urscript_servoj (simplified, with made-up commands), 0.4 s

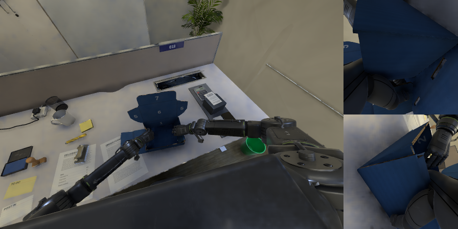R joints 36 50 -85 96 54 -15 -47, 423 -140 759, 46 0 -89, 1 100 1, 29, tips 9 21 103, 19 63 105, 2 62 104, -10 60 102, -23 58 92. L joints 14 32 -59 95 2 -23 -26, 453 60 766, 69 9 -71, -13 99 0, 0, tips 11 -33 103, 18 -43 106, 3 -43 104, -11 -41 102, -24 -41 92. Torso joints 801. Base. Camera 117 -18 1459, 54 -13 -83, -23 -97 0
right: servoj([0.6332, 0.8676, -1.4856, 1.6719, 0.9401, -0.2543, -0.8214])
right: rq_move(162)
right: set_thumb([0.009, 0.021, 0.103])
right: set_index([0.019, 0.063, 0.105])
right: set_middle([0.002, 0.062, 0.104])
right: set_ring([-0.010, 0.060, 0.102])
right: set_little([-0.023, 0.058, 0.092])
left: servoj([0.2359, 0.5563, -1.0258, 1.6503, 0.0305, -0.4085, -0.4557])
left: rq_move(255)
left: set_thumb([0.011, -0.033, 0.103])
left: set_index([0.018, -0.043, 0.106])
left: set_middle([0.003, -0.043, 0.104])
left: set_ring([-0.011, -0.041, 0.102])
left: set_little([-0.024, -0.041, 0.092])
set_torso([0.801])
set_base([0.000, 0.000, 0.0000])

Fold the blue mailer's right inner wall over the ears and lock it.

right: servoj([0.6216, 0.8478, -1.4863, 1.6347, 0.9302, -0.2435, -0.8223])
right: rq_move(209)
right: set_thumb([0.013, 0.031, 0.101])
right: set_index([0.018, 0.054, 0.104])
right: set_middle([0.004, 0.057, 0.104])
right: set_ring([-0.011, 0.059, 0.102])
right: set_little([-0.024, 0.058, 0.092])
left: servoj([0.2187, 0.5501, -1.0087, 1.6327, -0.0004, -0.3784, -0.4560])
left: set_thumb([0.017, -0.063, 0.087])
left: set_index([0.015, -0.024, 0.096])
left: set_middle([0.004, -0.037, 0.101])
left: set_ring([-0.010, -0.036, 0.100])
left: set_little([-0.023, -0.040, 0.091])
set_torso([0.800])
set_base([0.000, 0.000, 0.0003])
